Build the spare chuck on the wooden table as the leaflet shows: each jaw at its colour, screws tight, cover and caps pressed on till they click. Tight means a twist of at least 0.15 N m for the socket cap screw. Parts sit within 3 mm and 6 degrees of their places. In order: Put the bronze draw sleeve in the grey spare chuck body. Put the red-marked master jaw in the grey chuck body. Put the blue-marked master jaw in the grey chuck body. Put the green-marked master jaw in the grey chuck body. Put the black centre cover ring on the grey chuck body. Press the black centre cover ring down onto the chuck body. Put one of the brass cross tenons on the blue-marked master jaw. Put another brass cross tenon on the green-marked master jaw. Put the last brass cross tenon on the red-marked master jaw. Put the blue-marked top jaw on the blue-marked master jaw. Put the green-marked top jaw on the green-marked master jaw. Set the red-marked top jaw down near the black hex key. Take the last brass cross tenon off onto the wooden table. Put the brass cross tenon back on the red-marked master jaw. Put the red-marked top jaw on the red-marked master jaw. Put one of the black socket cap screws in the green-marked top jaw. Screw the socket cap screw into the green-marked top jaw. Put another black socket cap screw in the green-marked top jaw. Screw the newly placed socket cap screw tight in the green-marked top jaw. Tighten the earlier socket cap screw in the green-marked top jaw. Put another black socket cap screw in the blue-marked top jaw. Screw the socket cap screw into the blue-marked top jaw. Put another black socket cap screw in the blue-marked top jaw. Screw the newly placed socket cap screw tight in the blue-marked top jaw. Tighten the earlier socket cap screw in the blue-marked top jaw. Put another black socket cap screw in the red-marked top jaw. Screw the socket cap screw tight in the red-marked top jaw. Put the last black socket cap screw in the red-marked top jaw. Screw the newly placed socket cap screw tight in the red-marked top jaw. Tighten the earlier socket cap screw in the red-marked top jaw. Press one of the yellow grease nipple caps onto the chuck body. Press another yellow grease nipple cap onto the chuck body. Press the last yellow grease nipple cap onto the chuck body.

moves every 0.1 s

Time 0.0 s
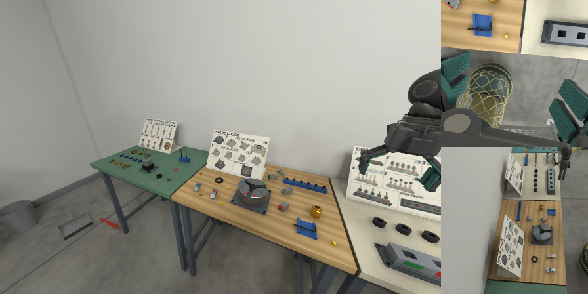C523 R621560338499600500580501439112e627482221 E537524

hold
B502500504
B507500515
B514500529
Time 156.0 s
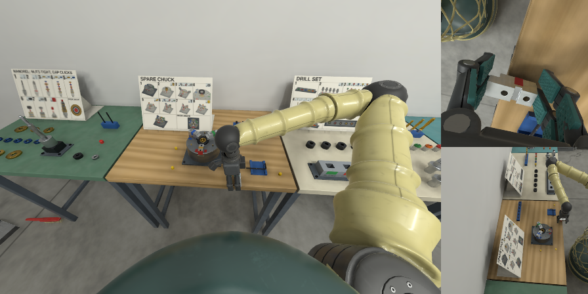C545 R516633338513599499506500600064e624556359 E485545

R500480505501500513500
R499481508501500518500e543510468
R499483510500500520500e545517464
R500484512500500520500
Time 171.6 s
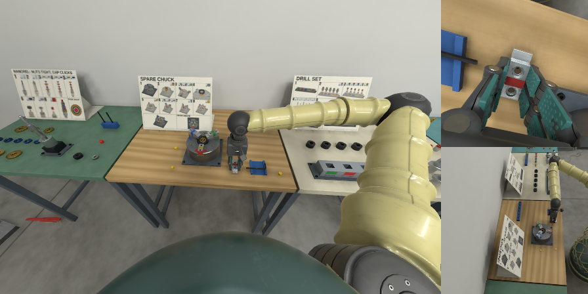C545 R518635359500600500400500508024e636562351 E485545

hold
hold
R499496500500501500500
R499491500500504500500
R497484500500512500500
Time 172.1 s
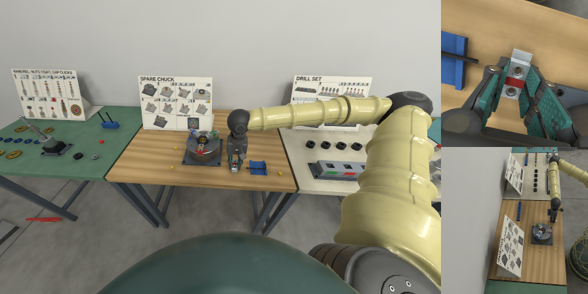C545 R518633359500600500401500513024e636561351 E485545

R494478501500522500500
R491476502500530500500e492489504
R489477504500536500500e491489505
R487478504500538500500e490486506
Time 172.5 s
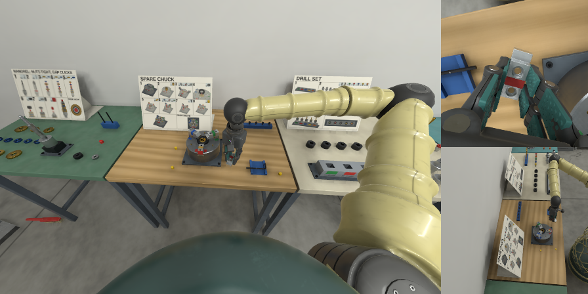C545 R514623360500600500418500558024e634555352 E485545

R486478504500539500500e487485507
R485478504500539500500e487485507
R485479504500539500500e487484506
R486479504500539500500e487483505
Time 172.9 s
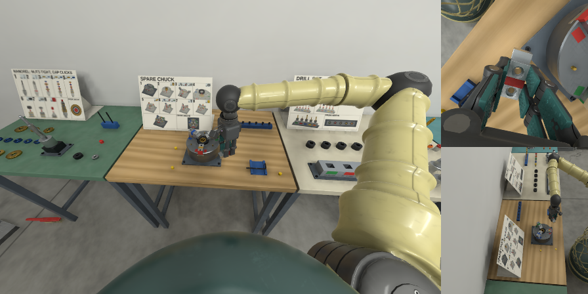C545 R509614362500600500458500591024e628549355 E485545

R486479505500538500500e488482504
R485480504500538500500e486481504
R484482504500539500500e485483505
R482486506500539500500e483485506
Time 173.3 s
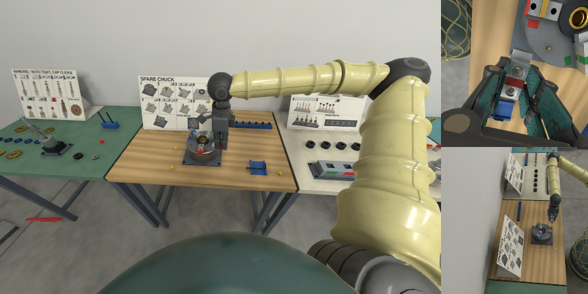C545 R501605364500600500523500597024e621541357 E485545

R479491507500539501500e480486507
R476496507501539501500e477486508
R475499507501539500500e475486509
R475500507500539500500e474486508
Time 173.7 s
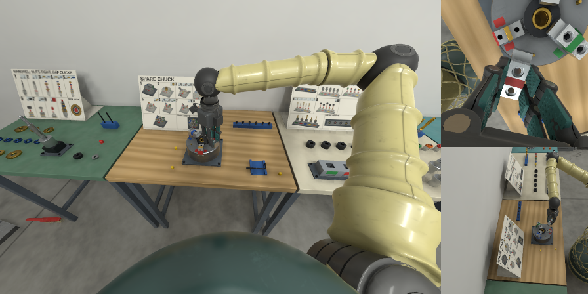C545 R491604368501600500573500568024e611534360 E485545

R476500507500538501500e475487507
R477502507500539501500e476487506
R479505507500538500500e477490506
R483510505500534500500e481495506
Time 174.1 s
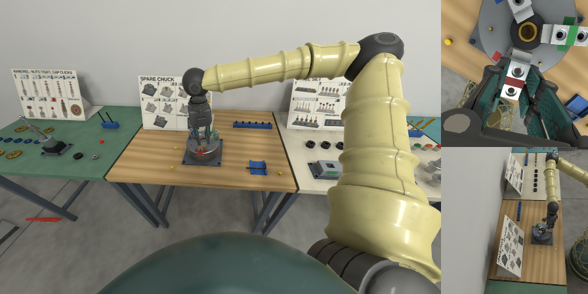C545 R482605371501600499598499517024e600529363 E485545

R488514503501528501500e487497504
R493513501501517501500e492500503
R497509500500508500500
R499504500500503500500
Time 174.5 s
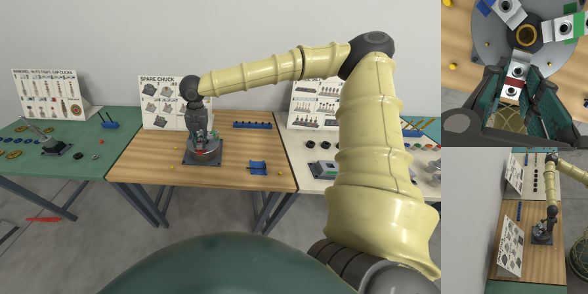C545 R479611372500600500600500494024e596529365 E485545

R500501500
hold
hold
R500501500
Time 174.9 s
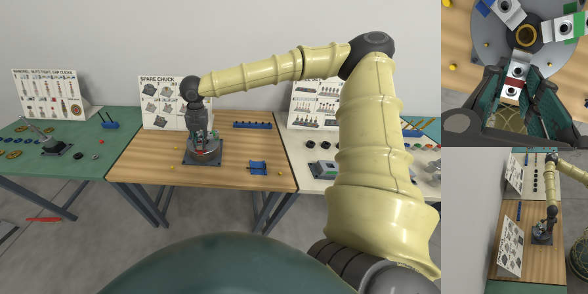C545 R479611372500600500600500494024e596529365 E485545

R499503500499500500500
R499504500
R500504500
R500502499
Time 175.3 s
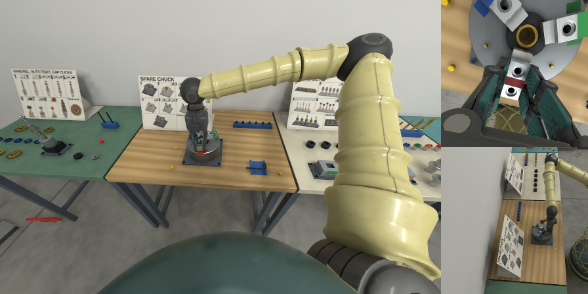C545 R479612372500600499600500494024e596530365 E485545

hold
R500501498
hold
R500500498
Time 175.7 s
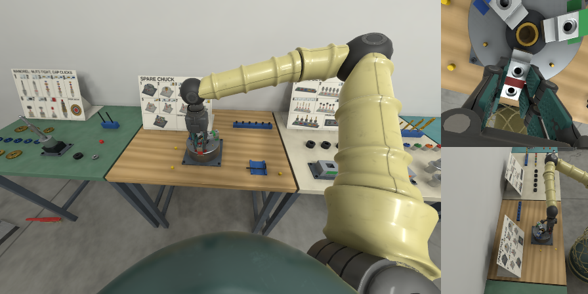C545 R479613371500600499600500494024e596530365 E485545

hold
R499501500
R499502502
R500501502
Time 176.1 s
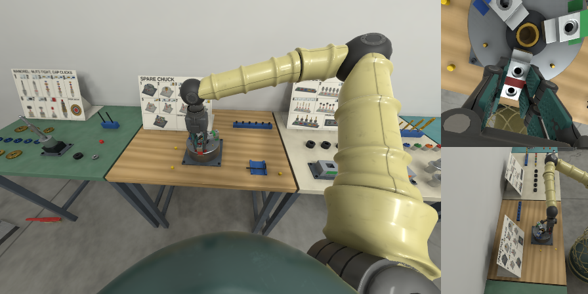C545 R479613372500600499600500494024e595530365 E485545

R500500501
hold
hold
R500500500500500500510
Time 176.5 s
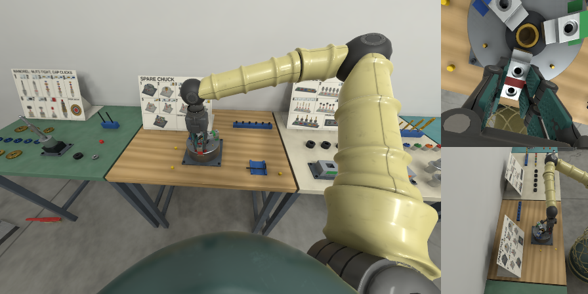C545 R479613372500600499600500494025e595530365 E485545

hold
hold
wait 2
R500497500
R500492501501500500500e502499499
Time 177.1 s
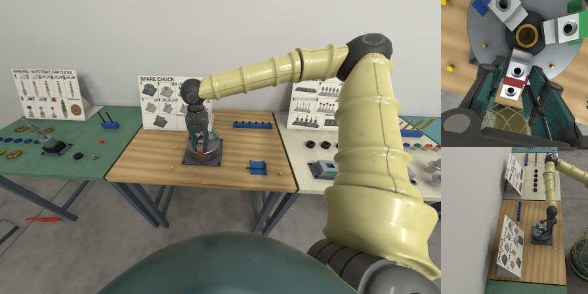C545 R479613372500600499600500494035e596530365 E485545

R506487504e508498496
R516484510e517498492
R528486518e527501489
R538492526e534507487
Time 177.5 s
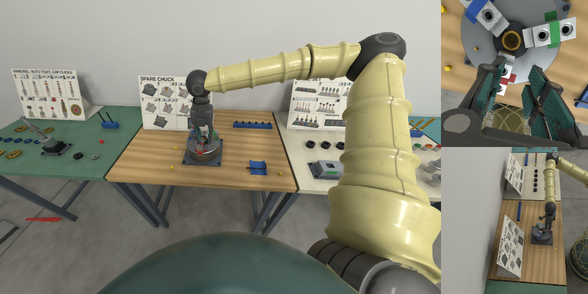C545 R486607376500600500600500494035e603529362 E485545

R544497530e537511486
R545499531e536512485
R545501530e534513485
R545504530e532514485
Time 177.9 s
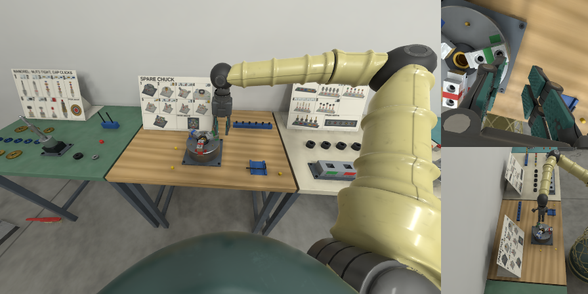C545 R506607390499600499600501494035e619535356 E485545

R545508531e528514486
R545510531501501499497e526514486
R544511530e524515487
R544511530e523515487
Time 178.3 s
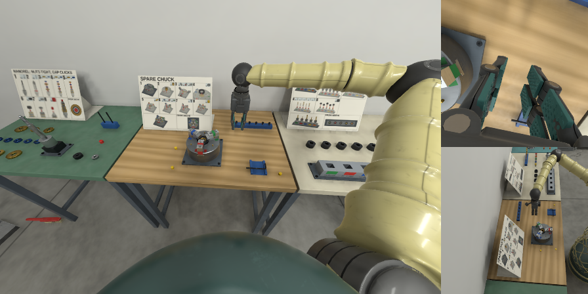C545 R525611403499600500600500494032e632541349 E485545

R544511530e520514488
R544511530e517512489
R544512530e515511490
R544512530e514510490
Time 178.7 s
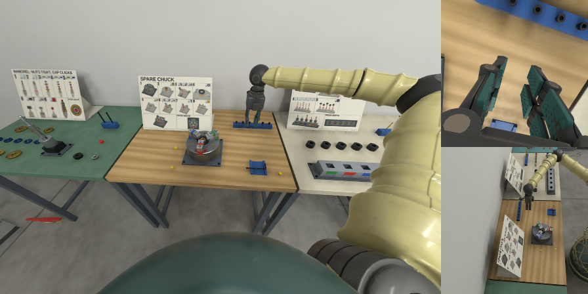C545 R545616416499600500600501494032e640547344 E485545

R544511530e512512492
R545511530e510510493
R543511529e507508495
R541510528e505508497
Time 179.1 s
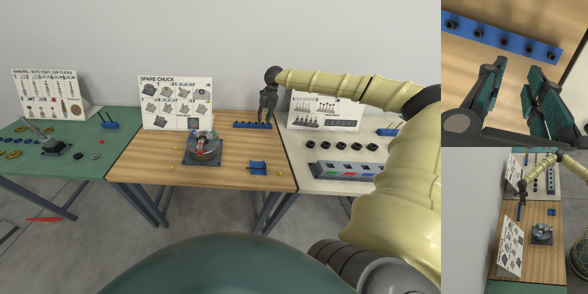C545 R562621428499600499600501494032e644552341 E485545

R533508523e503507499
R522505516
R511502508
hold
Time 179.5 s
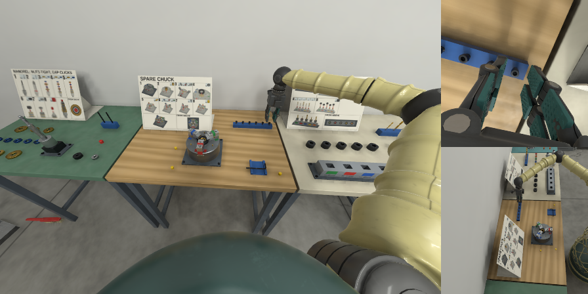C545 R576624437499600500600501494032e645554340 E485545

hold
R499499500
R499499500500500499494
R499501500
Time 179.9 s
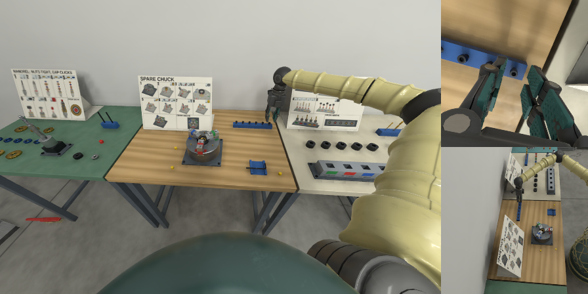C545 R576624437500600500600500494027e645554341 E485545

R499504499500500500493
R499509498
R499513498
R499512498
